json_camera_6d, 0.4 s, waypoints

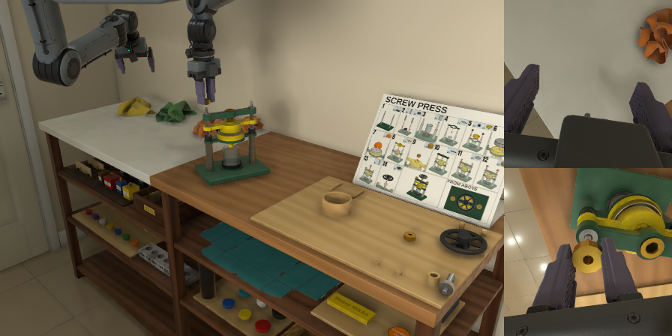R -144 -216 1446, 2 92 40, 70 -30 65, 28. L -408 -357 1650, -1 53 85, 100 -7 5, 94. Base. Camera 648, -2 -92 -40
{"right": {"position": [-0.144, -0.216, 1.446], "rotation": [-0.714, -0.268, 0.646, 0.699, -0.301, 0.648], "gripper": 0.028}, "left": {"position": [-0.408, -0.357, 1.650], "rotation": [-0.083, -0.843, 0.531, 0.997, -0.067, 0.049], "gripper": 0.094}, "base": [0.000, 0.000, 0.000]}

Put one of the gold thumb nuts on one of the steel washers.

{"right": {"position": [-0.143, -0.203, 1.452], "rotation": [-0.715, -0.273, 0.644, 0.700, -0.295, 0.651], "gripper": 0.000}, "left": {"position": [-0.408, -0.357, 1.650], "rotation": [-0.083, -0.843, 0.531, 0.997, -0.067, 0.049], "gripper": 0.094}, "base": [0.000, 0.000, 0.000]}
